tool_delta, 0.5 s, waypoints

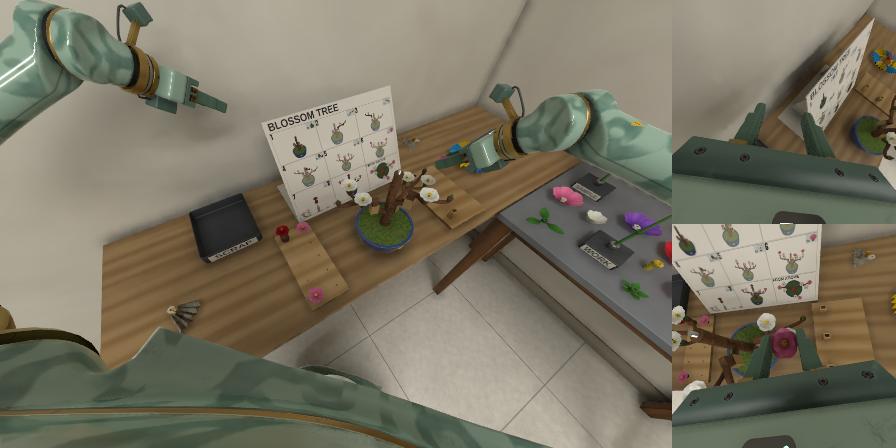R 259 339 424, -40 75 52, 80 0 61, 33. L -274 244 500, 36 67 65, 88 0 -48, 50. Base. Head 14 54. Camera 583, 0 81 58, 100 0 0

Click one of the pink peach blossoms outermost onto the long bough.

R485534543493501508499 L500500500 B500500500
